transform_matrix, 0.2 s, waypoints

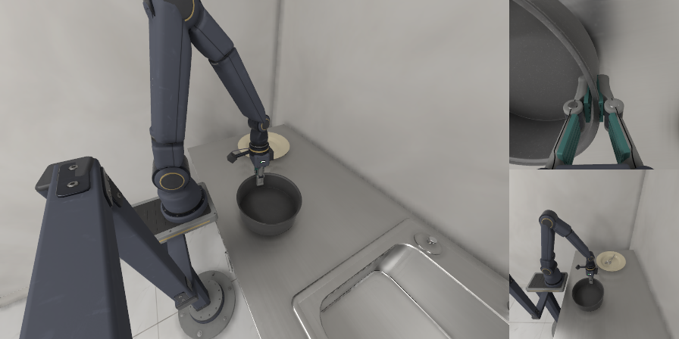R 372 10 58, -1 -6 -100, 17 98 -6, 5. Camera 149 -385 505, 35 67 -65, 89 -46 0
matrix: -0.985 0.174 -0.008 0.372 0.174 0.983 -0.058 0.010 -0.002 -0.059 -0.998 0.058; gripper: 0.005

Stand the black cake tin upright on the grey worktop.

matrix: -0.985 0.173 -0.016 0.370 0.174 0.982 -0.071 0.010 0.003 -0.073 -0.997 0.049; gripper: 0.000
